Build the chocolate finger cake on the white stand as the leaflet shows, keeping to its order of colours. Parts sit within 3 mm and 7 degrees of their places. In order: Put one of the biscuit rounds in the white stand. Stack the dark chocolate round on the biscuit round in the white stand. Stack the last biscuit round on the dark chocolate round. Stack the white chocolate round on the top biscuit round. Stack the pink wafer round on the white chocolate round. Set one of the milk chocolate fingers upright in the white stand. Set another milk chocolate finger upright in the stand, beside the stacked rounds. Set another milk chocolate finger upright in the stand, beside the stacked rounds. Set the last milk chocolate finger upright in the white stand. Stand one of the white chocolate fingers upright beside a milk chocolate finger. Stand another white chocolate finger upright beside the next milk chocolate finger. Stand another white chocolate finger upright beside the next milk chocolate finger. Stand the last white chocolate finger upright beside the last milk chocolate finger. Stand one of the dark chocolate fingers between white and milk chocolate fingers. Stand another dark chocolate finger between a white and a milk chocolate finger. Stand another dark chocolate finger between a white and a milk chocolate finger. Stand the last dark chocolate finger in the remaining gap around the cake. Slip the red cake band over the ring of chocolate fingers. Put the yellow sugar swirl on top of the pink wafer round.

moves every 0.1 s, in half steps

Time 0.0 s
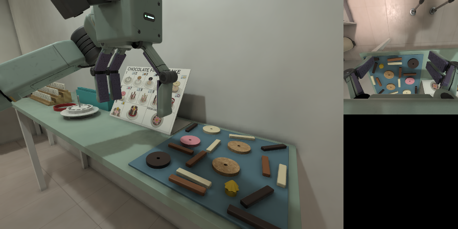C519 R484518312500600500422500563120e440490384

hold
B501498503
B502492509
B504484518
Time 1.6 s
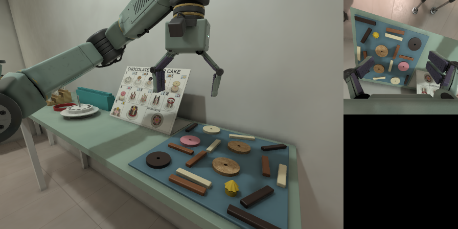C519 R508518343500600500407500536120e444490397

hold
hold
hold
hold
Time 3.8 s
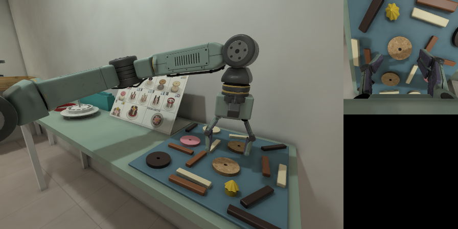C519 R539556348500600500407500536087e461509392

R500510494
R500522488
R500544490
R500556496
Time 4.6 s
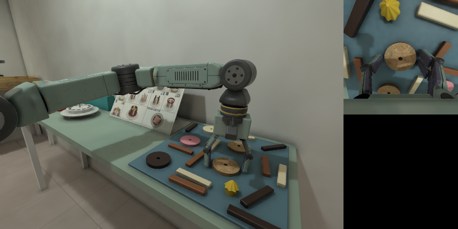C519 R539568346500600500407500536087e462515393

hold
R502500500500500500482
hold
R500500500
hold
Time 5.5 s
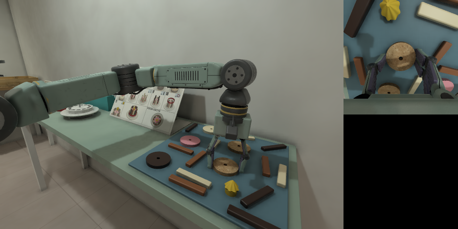C519 R539568346500600500407500536069e462515393

R500500500500500500490
hold
R500500500500500500505
R500500500
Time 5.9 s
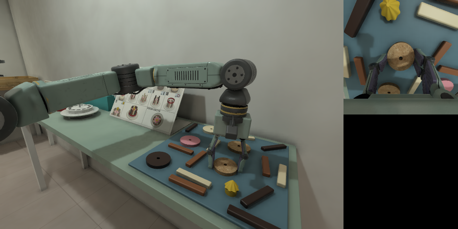C519 R539568346500600500407500536065e462515393

R498490500
R494472504
R476440518500500500497
R452414532500498500500
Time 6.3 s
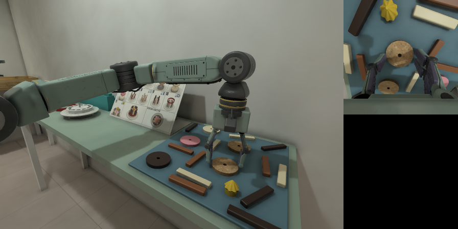C519 R537562348500600500407500536072e460512394

R428400550
R408396565500498500500
R398414571500496502500
R396438571e390452539
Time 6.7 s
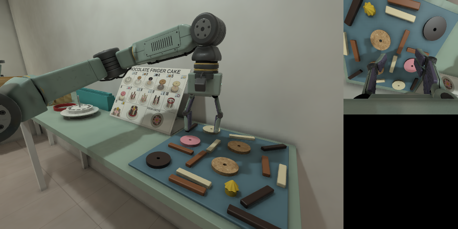C519 R520542360501600500406501534069e443502403

R394466573500496502500e380466539
R394486571
R394500573498498502500
R398502571498496502500e384510523
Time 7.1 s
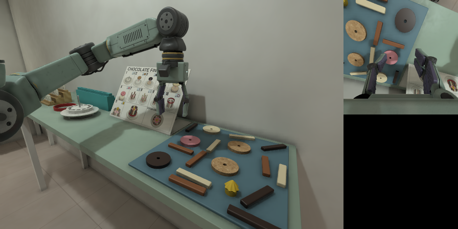C519 R499538375501600500405501532069e418499411

R394502573e372486507
R394500571500498502500e376490499
R394500573500498502500e380506495
R396500573500496502500e380496481
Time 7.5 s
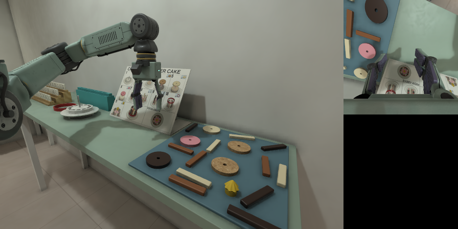C519 R477538390501600500405501530069e392499412

R396502573500496502500e382494473
R394500571500496502500e392506471
R398500569e398502463
R398500571500498502500e404496455
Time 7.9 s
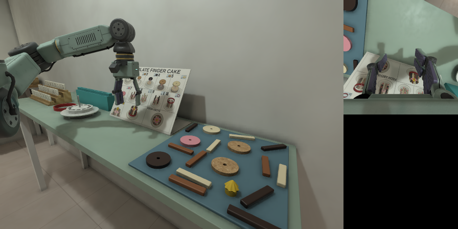C519 R456538405501600500404501528069e368499406

R396500571500496502500e412504455
R394500573e418492447
R396500573500496502500e428490446
R396500573
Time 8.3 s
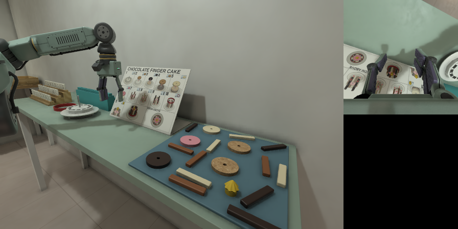C519 R434538420500600499403500525069e350498395

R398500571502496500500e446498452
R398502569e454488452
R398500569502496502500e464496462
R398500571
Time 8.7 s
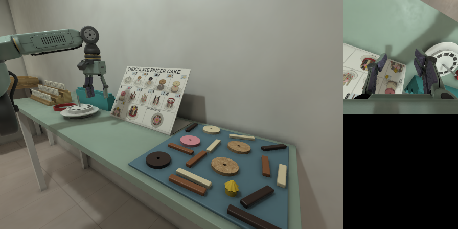C519 R415538433501600499403501523069e340499386

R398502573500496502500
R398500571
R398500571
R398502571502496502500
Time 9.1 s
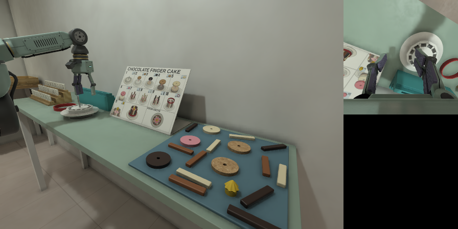C519 R391538450500600499402501521069e336502384

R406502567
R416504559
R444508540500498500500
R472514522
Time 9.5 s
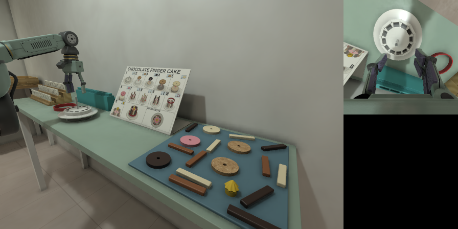C519 R374538462501600499402501519069e336504384

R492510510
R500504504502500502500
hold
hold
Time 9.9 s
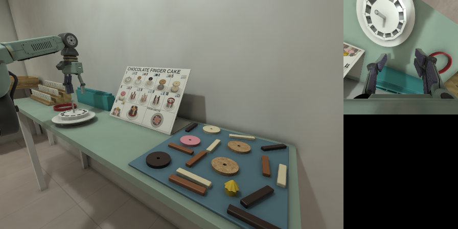C519 R373540463500600500402500519069e336504385

R508500494
R520500486500500500518
R548500468
R574500450
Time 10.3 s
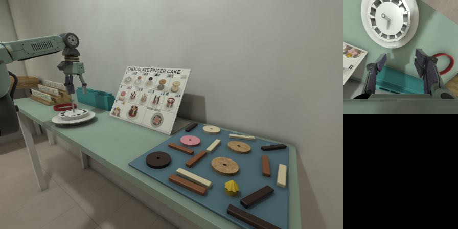C519 R378540460500600500402500519073e336504384

R594498437
R604498429
R608500425e512482506
R608500425
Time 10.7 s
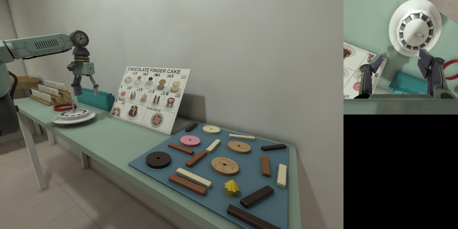C519 R398540445499600500402499519087e336502384

R610500425
R610500427
R606500427
R610500425
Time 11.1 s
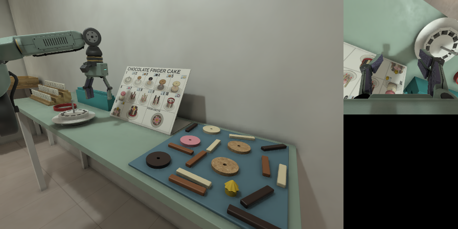C519 R420540430499600500402499519087e342498389

R608500427e554470534
R610502427
R610506425
R608514427e578498550
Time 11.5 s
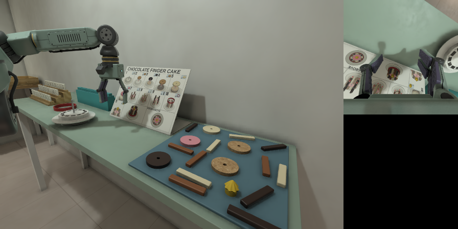C519 R442540414499600500402499519087e355492396

R608520427e586512555
R610524425e598508551
R610524425e606516549
R606524429e612520543
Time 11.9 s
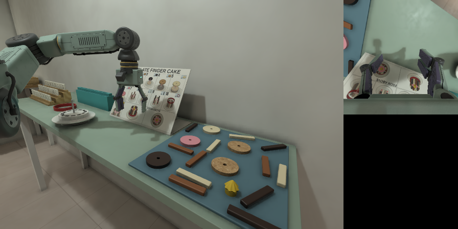C519 R464545399499600500402499519087e375493406

R610526427
R608526427
R606524427e628516515
R608526427e632530511
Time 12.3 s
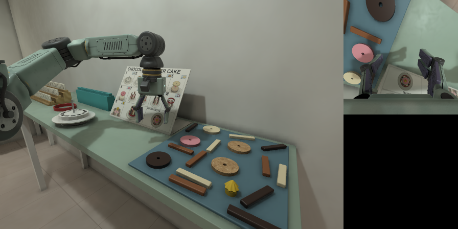C519 R486550383499600500402499519087e401495411

R610526427e630522497
R608526427
R608524427
R606524429
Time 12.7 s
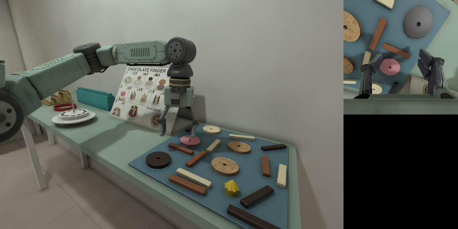C519 R506555370499600500402499519087e428498408

R608526427
R608526427
R602524431
R590522441
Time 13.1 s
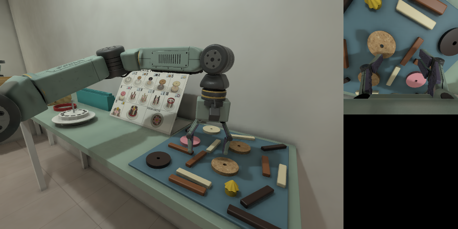C519 R530561352499600500402499519087e452501397

R562516462
R534508482
R514502496
R504500500
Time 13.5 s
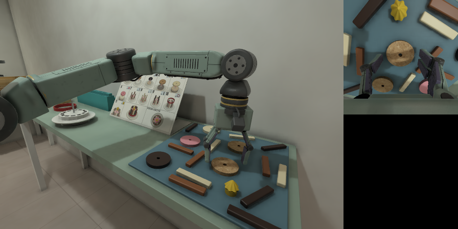C519 R539563347499600500402500519087e460503391

hold
hold
R500510500
R500520500
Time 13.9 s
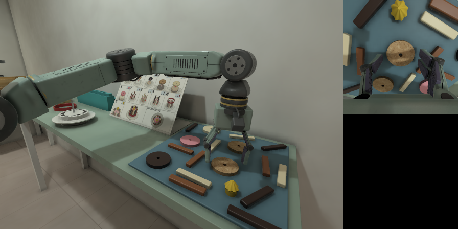C519 R539564347500600500402500519087e460504391

R500526500
R502522500
R500514500
hold
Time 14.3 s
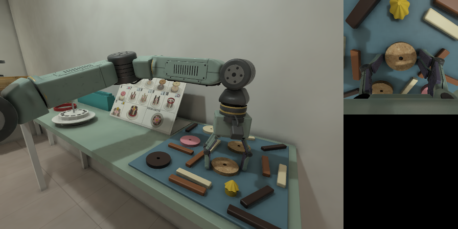C519 R539568347500600500402500519087e460506392

hold
R500500500500500500473
hold
hold
